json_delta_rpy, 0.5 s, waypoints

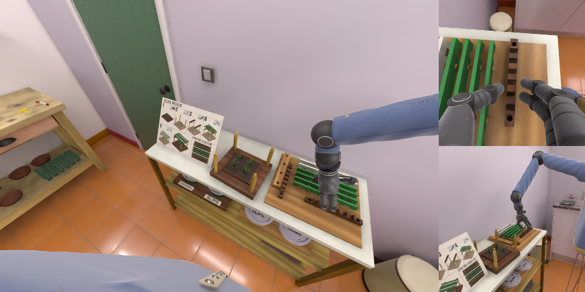R 644 -237 74, -1 -41 -91, -100 3 0, 30, tips 0 -27 176, 15 26 178, -15 26 178. Base. Camera 130 33 747, 63 33 -70, 46 -89 0

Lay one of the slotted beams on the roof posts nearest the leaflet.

{"arm": {"position": {"x": -0.3, "y": -8.0, "z": -18.2}, "thumb": {"thumb_x": 0.0, "thumb_y": 0.4, "thumb_z": -0.3}, "index": {"index_x": 0.0, "index_y": 0.2, "index_z": 0.1}, "middle": {"middle_x": 0.0, "middle_y": 0.2, "middle_z": 0.0}}}
